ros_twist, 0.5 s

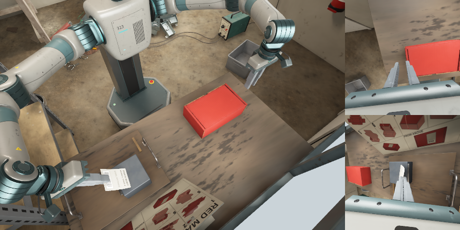R 696 -487 173, 13 46 -88, -24 -84 -48, 0. L 746 215 175, 0 0 -100, -12 -99 0, 24. Base. Camera 940 -400 811, -39 33 -86, 64 77 0

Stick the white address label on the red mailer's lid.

right_twist: {linear: {x: -0.002, y: -0.018, z: 0.071}, angular: {x: 0.00, y: 0.00, z: 0.00}}
right_gripper: {position: 0.000}
left_twist: {linear: {x: 0.000, y: 0.000, z: 0.000}, angular: {x: 0.00, y: 0.00, z: 0.00}}
left_gripper: {position: 0.024}
cmd_vel: {linear: {x: 0.000, y: 0.000}, angular: {z: 0.000}}
